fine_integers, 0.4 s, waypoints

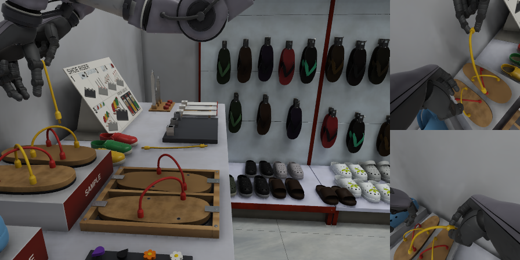R 726 23 314, -12 51 -85, 99 16 -4, 0, tips 14 35 124, 21 56 125, 5 45 63, -12 43 55, -28 40 51. L 678 185 268, -19 14 -97, -93 29 22, 27, tips 15 -26 124, 22 -68 125, 5 -68 125, -11 -40 66, -27 -37 59. Base. Camera 330 761 390, 0 -94 -34, -100 0 0
72625,2313,31372,-17296,-20138,-4458,0,1413,3539,12367,2121,5586,12508,500,4475,6266,-1182,4325,5534,-2766,3975,5079,67759,18534,26820,17888,-24660,-3445,2650,1456,-2633,12412,2235,-6789,12512,500,-6778,12538,-1129,-3986,6568,-2697,-3723,5913,0,0,0

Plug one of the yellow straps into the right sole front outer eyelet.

72533,2722,31332,-17281,-20120,-4469,0,1905,5153,11775,2028,4113,11863,500,4479,6349,-1161,4234,5618,-2743,3983,5072,67675,18947,26821,17899,-24660,-3458,2628,1463,-2628,12413,2250,-6792,12511,500,-6819,12539,-1143,-4018,6565,-2713,-3716,5899,-103,291,32
